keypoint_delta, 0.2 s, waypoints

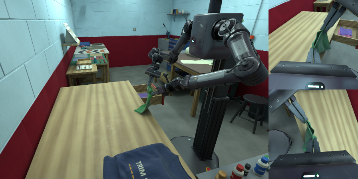R 110 439 1024, -31 85 -43, -94 -35 0, 3. L 133 467 934, -64 57 52, 72 21 66, 3. Base. Camera 1463, 0 42 91, 100 0 0

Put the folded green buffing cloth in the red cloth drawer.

R498494505499498496507501496 L482472489525525494527523507 B500500500
